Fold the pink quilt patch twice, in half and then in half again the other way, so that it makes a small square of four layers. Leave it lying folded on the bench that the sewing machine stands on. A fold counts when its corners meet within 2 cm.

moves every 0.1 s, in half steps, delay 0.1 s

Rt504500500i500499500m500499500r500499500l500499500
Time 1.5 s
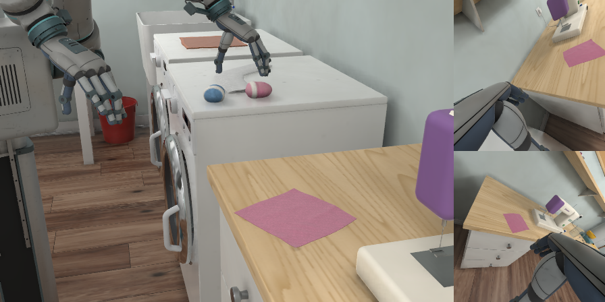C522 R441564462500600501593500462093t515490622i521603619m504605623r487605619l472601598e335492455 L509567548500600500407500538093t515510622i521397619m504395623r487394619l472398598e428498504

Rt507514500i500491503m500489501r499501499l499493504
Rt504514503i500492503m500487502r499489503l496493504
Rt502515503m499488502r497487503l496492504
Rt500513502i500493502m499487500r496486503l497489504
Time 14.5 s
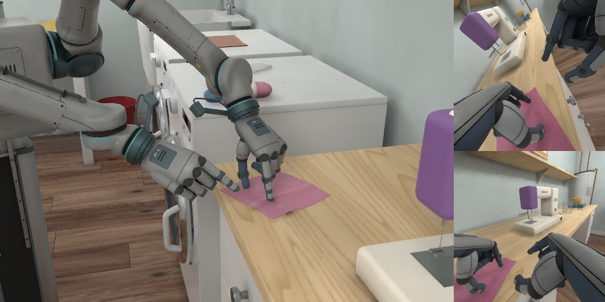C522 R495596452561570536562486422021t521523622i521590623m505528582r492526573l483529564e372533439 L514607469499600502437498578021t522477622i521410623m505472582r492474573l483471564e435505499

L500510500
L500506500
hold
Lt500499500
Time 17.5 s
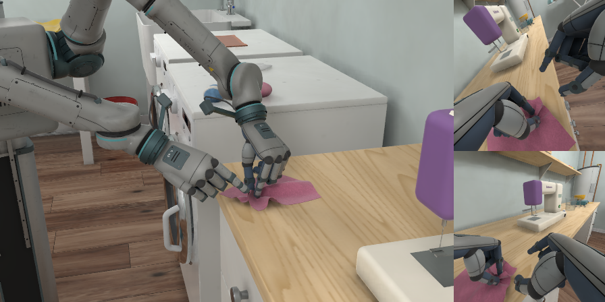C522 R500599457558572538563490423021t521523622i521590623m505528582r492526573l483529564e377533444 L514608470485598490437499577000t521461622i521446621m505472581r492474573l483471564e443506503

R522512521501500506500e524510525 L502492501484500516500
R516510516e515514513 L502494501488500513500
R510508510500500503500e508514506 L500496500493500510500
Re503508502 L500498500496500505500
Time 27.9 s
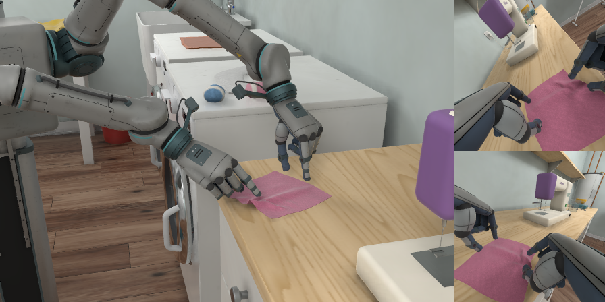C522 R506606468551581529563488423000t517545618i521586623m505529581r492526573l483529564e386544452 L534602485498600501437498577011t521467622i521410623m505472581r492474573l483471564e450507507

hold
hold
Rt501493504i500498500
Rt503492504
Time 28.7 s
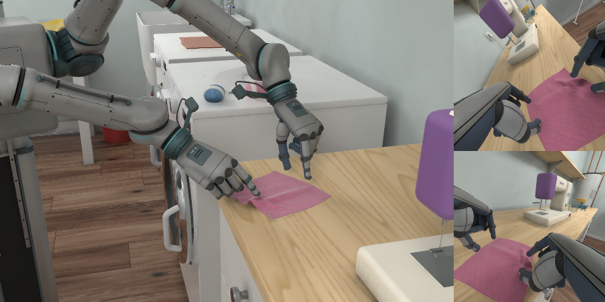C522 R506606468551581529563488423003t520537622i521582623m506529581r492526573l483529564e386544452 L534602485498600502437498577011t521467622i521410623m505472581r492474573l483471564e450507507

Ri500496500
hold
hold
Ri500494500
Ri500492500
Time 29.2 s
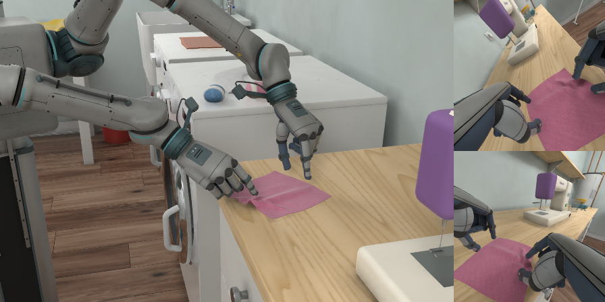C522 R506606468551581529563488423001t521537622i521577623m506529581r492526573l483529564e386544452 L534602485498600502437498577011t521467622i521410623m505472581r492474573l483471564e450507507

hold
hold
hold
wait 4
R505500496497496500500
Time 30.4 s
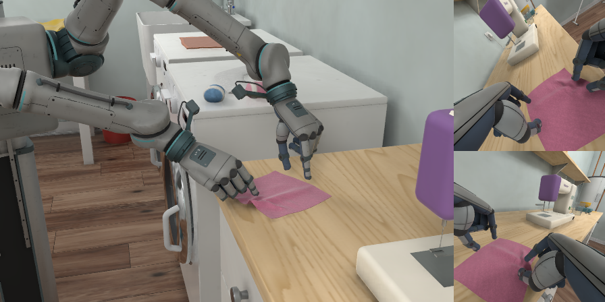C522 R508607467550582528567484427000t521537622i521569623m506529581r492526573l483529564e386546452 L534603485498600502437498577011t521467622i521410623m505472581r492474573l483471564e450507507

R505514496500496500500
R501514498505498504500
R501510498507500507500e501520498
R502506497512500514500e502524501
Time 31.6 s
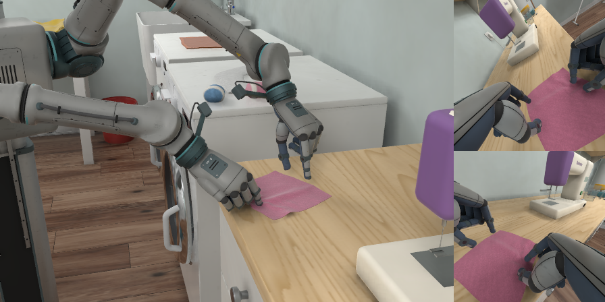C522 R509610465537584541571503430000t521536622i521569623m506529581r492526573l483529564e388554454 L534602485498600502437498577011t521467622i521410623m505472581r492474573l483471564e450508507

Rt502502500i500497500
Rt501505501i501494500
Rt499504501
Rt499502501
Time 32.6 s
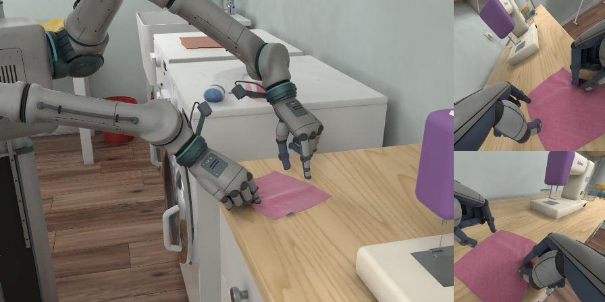C522 R509610466536584541571503430000t521541621i522565623m506528581r492526573l483529564e388554455 L534602485498600502437498577011t521467622i521410623m505472581r492474573l483471564e450508507

Rt499497500
Rt501497501
Ri500499500
Rt504492501i500506500
Rt505489500
Rt504489499i499506500
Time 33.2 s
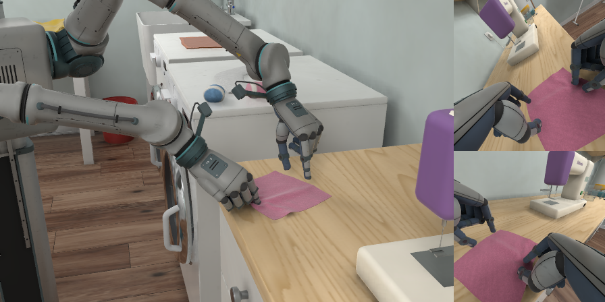C522 R509610466536584541571503430000t524536621i522565623m506528581r492526573l483529564e388554455 L534602485498600502437498577011t521467622i521410623m505472581r492474573l483471564e450508507

Rt500498499i499506500
Rt498504500
Rt497505500i500509500
Rt498504500i500512501
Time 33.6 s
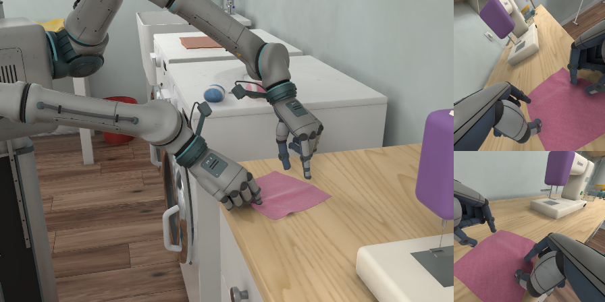C522 R509610466536584541571503430002t525532621i522569623m506528581r492526573l483529564e388554454 L534602485498600502437498577011t521467622i521410623m505472581r492474573l483471564e450508507

Ri501509501
Ri501503500
Ri501498500
Ri501494500
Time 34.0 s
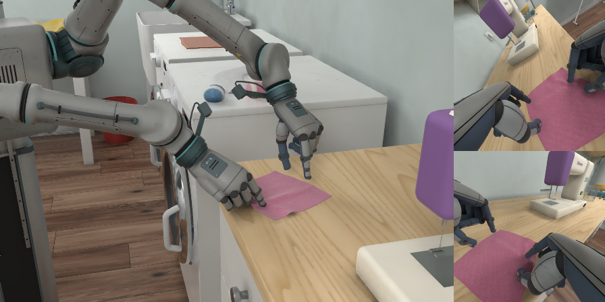C522 R509610466536584541571503430003t524535621i523577624m506528581r492526573l483529564e388554454 L534602485498600502437498577011t521467622i521410623m505472581r492474573l483471564e450508507

Ri500492500
Ri499490499
Ri498491499
Ri497497499
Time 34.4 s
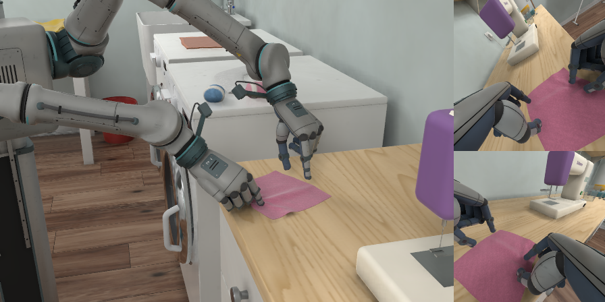C522 R509611465536584541571503430000t524535621i523570624m506528581r492526573l483529564e388554454 L534602485498600502437498577011t521467622i521410623m505472581r492474573l483471564e450508507

Lt501510500
Ri497504500
Ri498507500
Ri499507501
Ri500506501
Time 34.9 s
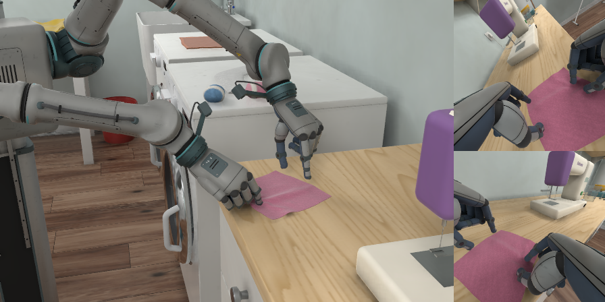C522 R509610466537584541571503430000t524535621i521570623m506528581r492526573l483529564e388554455 L534602485498600502437498577020t522476622i521410623m505472581r492474573l483471564e450508507

Ri502502500
Ri504504500
Ri504504500
Ri503503500
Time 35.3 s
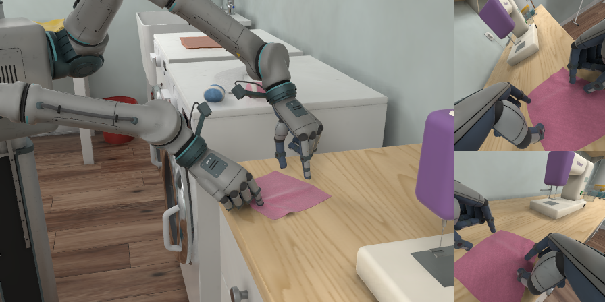C522 R509610466537584541571503430000t524535621i523572623m506528581r492526573l483529564e388554454 L534602485498600502437498577021t522477622i521410623m505472581r492474573l483471564e450508507

Ri500498500
Ri497495500
Ri497497500
Ri496496500
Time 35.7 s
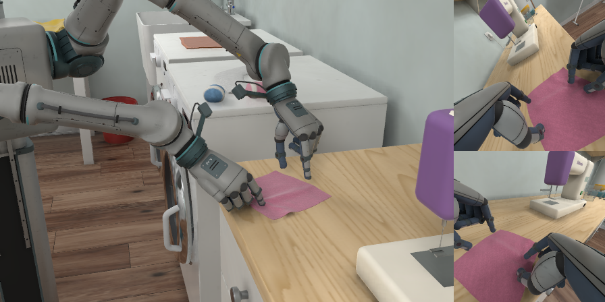C522 R509611466536584541571503430001t524535621i524573624m506528581r492526573l483529564e388554455 L534602485498600502437498577021t522477622i521410623m505472581r492474573l483471564e450508507

R500500500i496496500
R500494500
R497484498i498498499
R491470491501502498500t500499500i500505500
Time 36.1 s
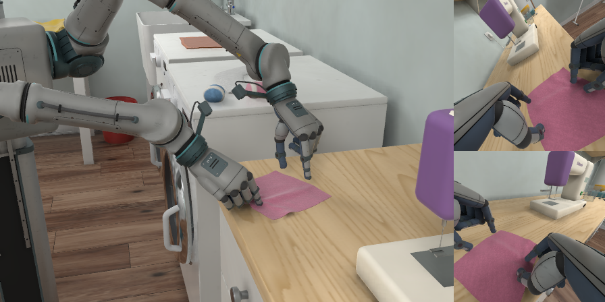C522 R509610466536584541571503430000t524535621i520569624m506528581r492526573l483529564e388553455 L534603485498600502437498577021t522477622i521410623m505472581r492474573l483471564e450508507

R481462482500504493500t499497501i501505500 L498500499500498500500
R465462467501506486500t498496501i501505500 L495500496500492500500
R451464455501508481500t498496501i501505500 L487500491500486500500
R443464449500510480500i501502500 L479500485500476500500
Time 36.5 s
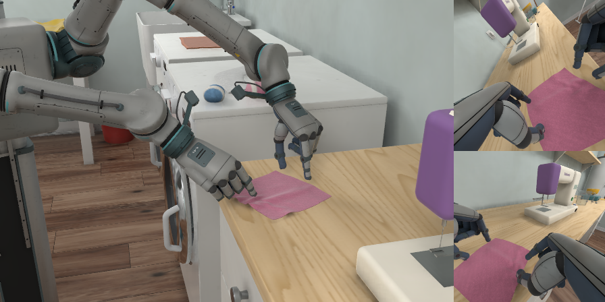C522 R504602460544581539568498427004t522532621i521575624m506528581r492526573l483529564e383546447 L534603485498600501433498575021t522477622i521410623m505472581r492474573l483471564e449508506

R446470456501508481500t499498501 L474498479501468498500
R459480468502506487500 L470500476501462498500
R476488478501504491500 L469500475500460500500e437510457
Ri500499500 L470500476500462500500e445506467
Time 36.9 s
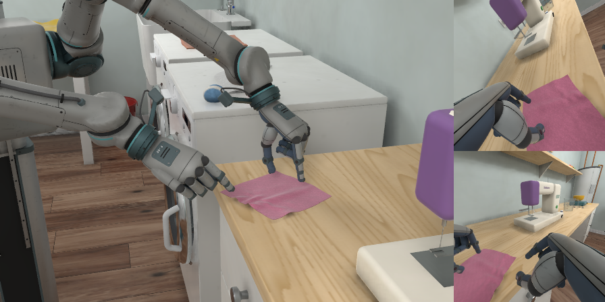C522 R494595451556574537563490423008t521529622i522576624m506528581r492526573l483529564e370540435 L528603480498600501417498556021t522477622i521410623m505472581r492474573l483471564e439509497

Re496508495 L474502481500468500500e455506477
L482502487500478500500e469506485
L490500490500486500500e481506492
R500500500
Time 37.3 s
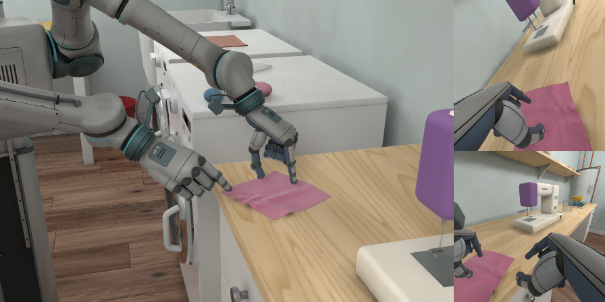C522 R494595451557574537563490423007t521529622i521575624m506528581r492526573l483529564e369541433 L523603476498600501407498537021t522477622i521410623m505472581r492474573l483471564e429510492

hold
hold
L499510502e508496503
L496522502e516494509
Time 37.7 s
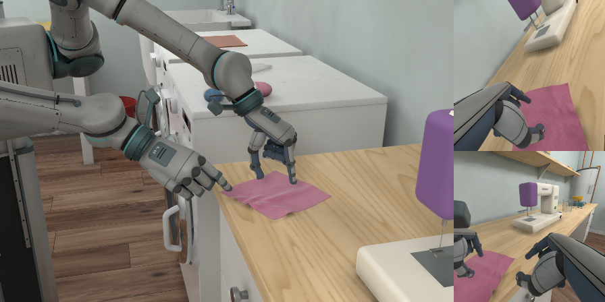C522 R493595451557574536563490423007t521529622i521575624m506528581r492526573l483529564e369541433 L522603476498600501407498536021t522477622i521410623m505472581r492474573l483471564e428510491

L497530500502500501500e526490516
L500530500e531488522
L500520500e526488521
L499512502e517490514
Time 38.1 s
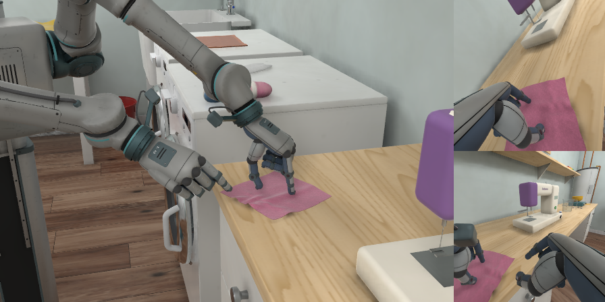C522 R494595451557574537563490423007t521529622i521575624m506528581r492526573l483529564e369541433 L522609476497600501407497536021t522477622i521410623m505472581r492474573l483471564e433508495

hold
L498504499
hold
hold
L500504500500506500500
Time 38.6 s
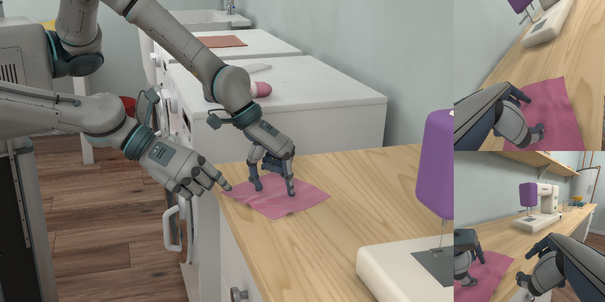C522 R493595451557574536563490423007t521529622i521575624m506528581r492526573l483529564e369541433 L522609476497600501407497536021t522476622i521410623m505472581r492474573l483471564e435507496

L500504500500514500500
L503504500500526500500
L504506501499536502500
L504506501499540502500e555482564
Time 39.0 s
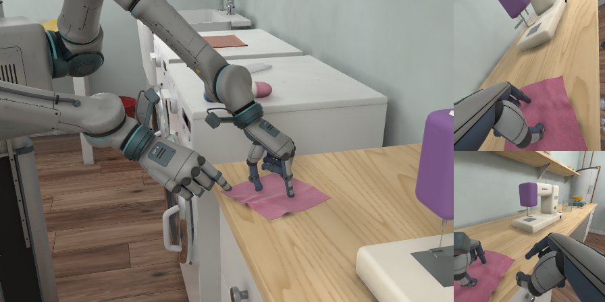C522 R493595451557574537563490423007t521529622i521575624m506528581r492526573l483529564e369541433 L522609476498600502411498545021t523476622i521410623m505472581r492474573l483471564e439504502

L503506502500544500500
L503506502502546501500
L504506501502546501500
L504506501500544500500
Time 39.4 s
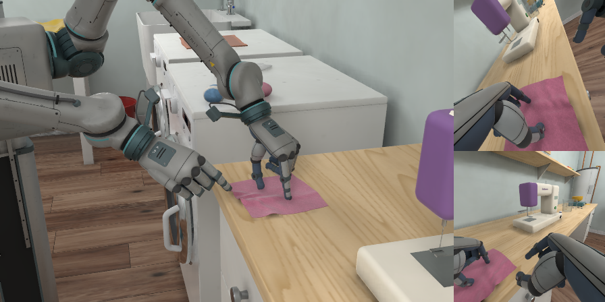C522 R493595451557574536563490423007t521529622i521575624m506528581r492526573l483529564e369541433 L523609476498600502429497571020t523476622i520410623m505472581r492474573l483471564e449502513

L504506501499544502500i501500500e540510534
L504506501499546502500
L504506501500546500500
L504508501502544501500
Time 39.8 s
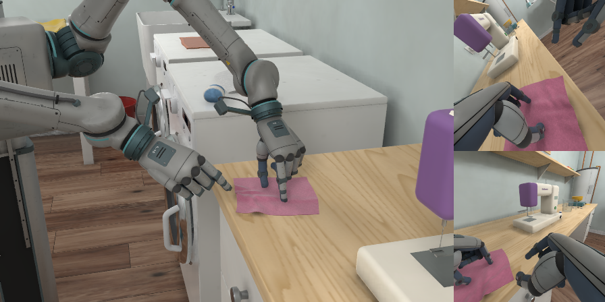C522 R493595451557574536563490423007t521529622i521575624m506528581r492526573l483529564e369541433 L524609476499600502457498590020t523476622i521410623m505472581r492474573l483471564e456504519

L504508498502544501500
L504506501500546500500e533524516
L504508501499546502500
L503508500500544503500
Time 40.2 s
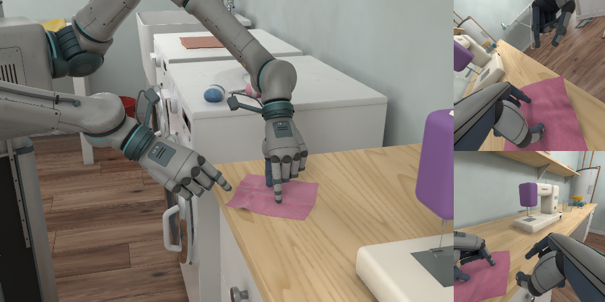C522 R493595451557574537563490423007t521529622i521575624m506528581r492526573l483529564e369541433 L524609475500600503488497599021t523476622i521410623m505472581r492474573l483471564e462508522

L504506498502544501500e517532483
L506506499500542500500e512534469
L503506500500538500500e509534467
L503506500500530500500
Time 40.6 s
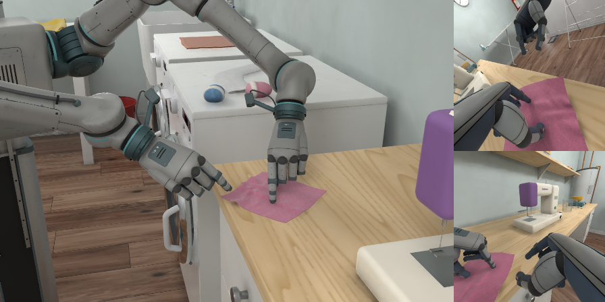C522 R493595451557574536563490423007t521529622i521575624m506528581r492526573l483529564e369541433 L525609475501600502521498598020t523476622i521410623m505472581r492474573l483471564e466514519

L503506500502520501500e506520485
L502506501502510501500
hold
hold
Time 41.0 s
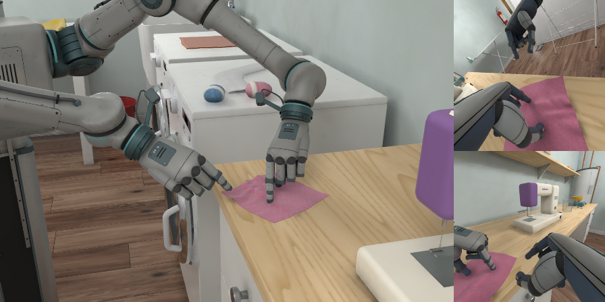C522 R493595451557574536563490423007t521529622i521575624m506528581r492526573l483529564e369541433 L525609475501600503536497593021t523476622i521410623m505472581r492474573l483471564e467518516

hold
L502500501
L500492500e491498489
L497480498500492500500e480490480
L492474494500482500500e471478482
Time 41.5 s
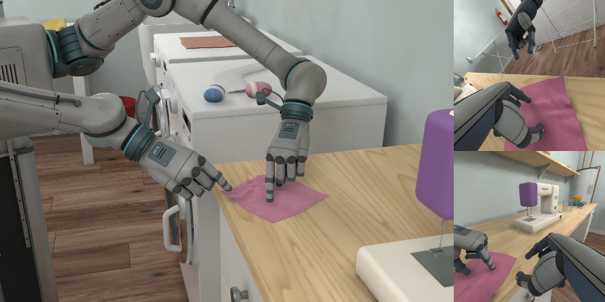C522 R494595451557574537563490423007t521529622i521575624m506528581r492526573l483529564e369541433 L526609475501600503536497593021t522477622i521410623m505472581r492474573l483471564e467518515

L487480491500470500500
L482490487500460500500
L480496483500454500500
L477498481501450498500
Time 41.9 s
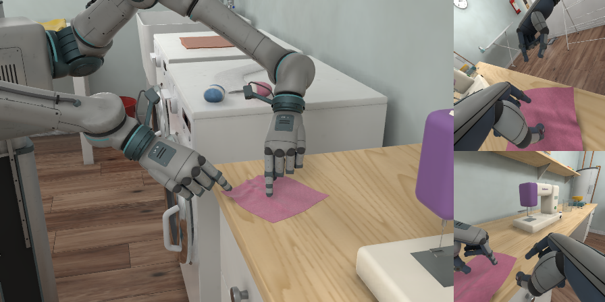C522 R493595451557574537563490423007t521529622i521575624m506528581r492526573l483529564e369541433 L523605473500600503515497599021t522477622i521410623m505472581r492474573l483471564e459512511

L476498482501448498500
L477498484498448499500e443480474
L480500483498448499500e441486472
L478500482500450500500e443488474
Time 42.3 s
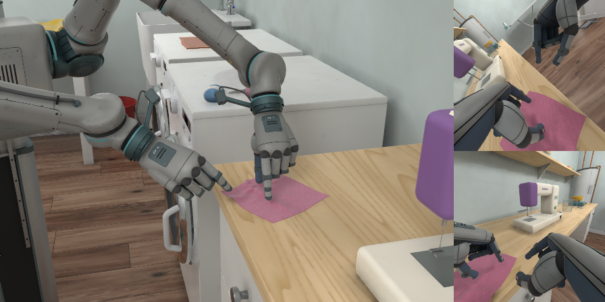C522 R493595451557574537563490423007t521529622i521575624m506528581r492526573l483529564e369541433 L518604469499600502476498597021t522477622i521410623m505472581r492474573l483471564e447507504

L478498482500452500500e441492472
L480498483501456498500e442500471
L485500489501466498500e456502478
L490500493500478500500e476498492
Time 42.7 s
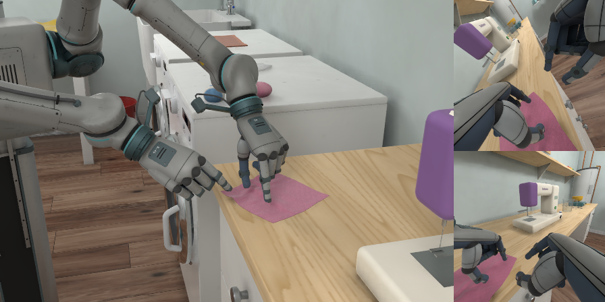C522 R493595451557574537563490423007t521529622i521575624m506528581r492526573l483529564e369541433 L513604465499600502443498582021t522477622i521410623m505472581r492474573l483471564e434506498

L497500498500490500500
hold
hold
L498510499
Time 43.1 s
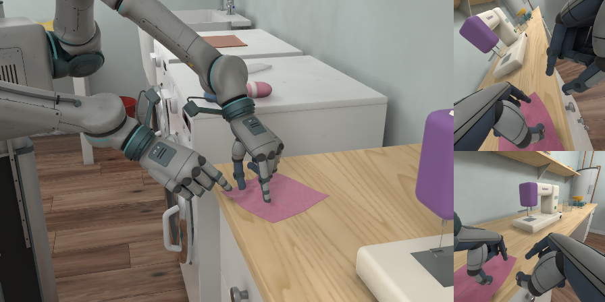C522 R494595451557574537563490423007t521529622i521575624m506528581r492526573l483529564e369541433 L512604464499600502435498576021t522477622i521410623m505472581r492474573l483471564e431505497

L497518498e515498506
L498524499e523496512
L500524500e523498512
R500500500 L500520500e517502507
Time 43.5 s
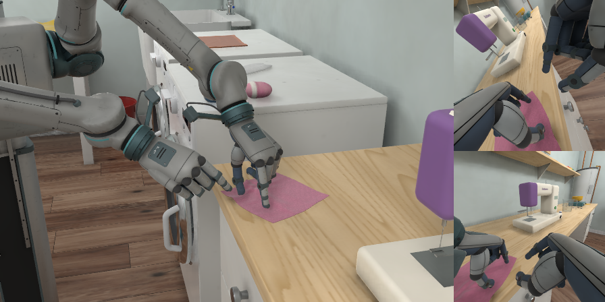C522 R493595451557574537563490423007t521529622i521575624m506528581r492526573l483529564e369541433 L512607464499600502435498576021t522477622i521410623m505472581r492474573l483471564e434505498

L500510500
L498506499t499500500
hold
hold
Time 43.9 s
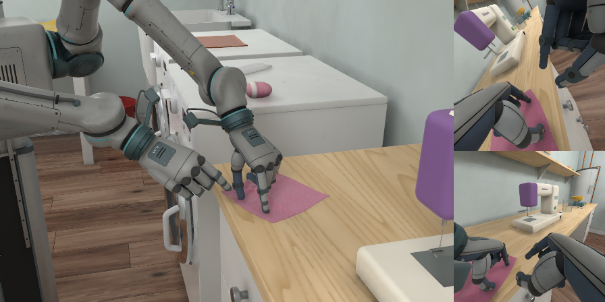C522 R493595451557574536563490423007t521529622i521575624m506528581r492526573l483529564e369541433 L512609463499600502435498576022t522477622i521410623m505472581r492474573l483471564e436505499

Lt500496500i500502500
hold
Li500503501
Li500505501
hold
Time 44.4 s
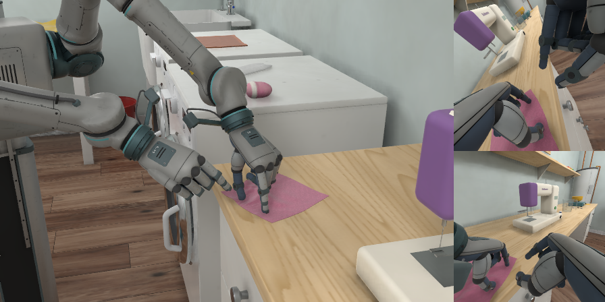C522 R493595451557574536563490423007t521529622i521575624m506528581r492526573l483529564e369541433 L512609463499600502435498576019t521475622i521411623m505472581r492474573l483471564e436505499

Li500501500
Li500498500
Li500495499
Li500497500
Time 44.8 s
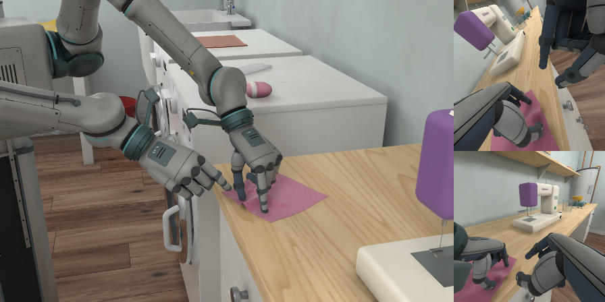C522 R493595451557574536563490423007t521529622i521575624m506528581r492526573l483529564e369541433 L512609463499600502435498576017t521474622i521413623m505472581r492474573l483471564e436505499

Li500499500
Li500501500
hold
Lt500501501i500502500
Lt500486500i500513501
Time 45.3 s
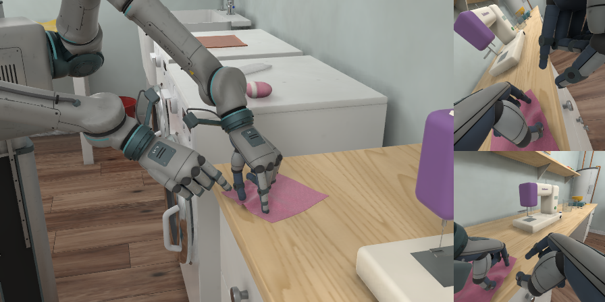C522 R493595451557574536563490423007t521529622i521575624m506528581r492526573l483529564e369541433 L512609463499600502435498576018t521474622i521411623m505472581r492474573l483471564e436505499

Li502507501
Li502506501
Li501507500
Lt500499500i500508500
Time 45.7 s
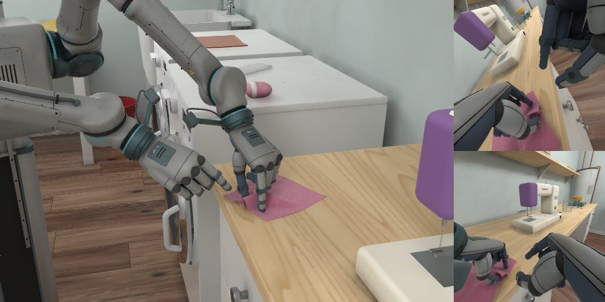C522 R493595451557574536563490423007t521529622i521575624m506528581r492526573l483529564e369541433 L512609463499600502435498576001t522461622i522420624m505472581r492474573l483471564e436505499

Li500509500
Li500507500
Li500508500
Li499511499
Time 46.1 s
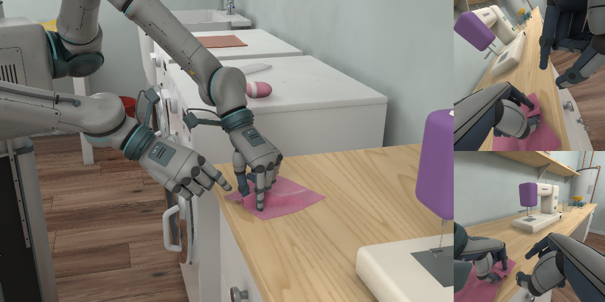C522 R493595451557574536563490423007t521529622i521575624m506528581r492526573l483529564e369541433 L512609463499600501435498576000t521461622i522427624m505472581r492474573l483471564e436505499

Lt500500501i499511499
Li499511498
Li499511498
Lt500502501
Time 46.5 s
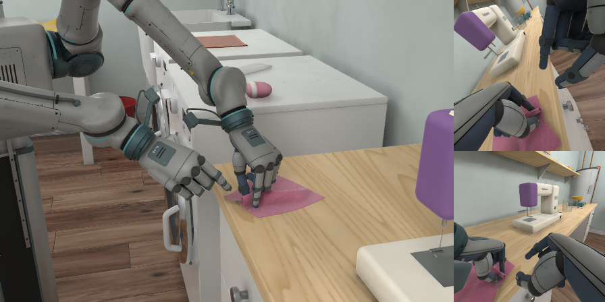C522 R493595451557574536563490423007t521529622i521575624m506528581r492526573l483529564e369541433 L512609463499600501435498576000t521459622i521440622m505472581r492474573l483471564e436505499

Lt499504501
Lt499505501
Lt499505501
Lt499505501
L500500503t500503501
L500494503t500501501
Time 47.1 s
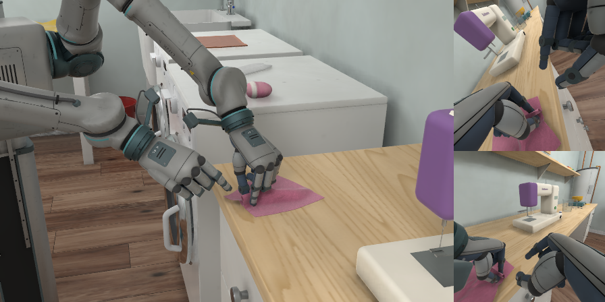C522 R493595451557574537563490423007t521529622i521575624m506528581r492526573l483529564e369541433 L512609463499600502435498576000t521460622i521445621m505472581r492474573l483471564e436505499

L500490500
L500488500
L500490500t500499500
hold
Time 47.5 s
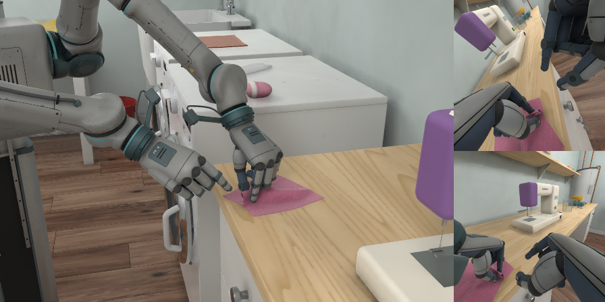C522 R493595451557574537563490423007t521529622i521575624m506528581r492526573l483529564e369541433 L512608464499600502435498576000t521462623i521446621m505472581r492474573l483471564e434505499

hold
hold
Lt501514500i500495501
Li499495501
Lt500514500i499491502
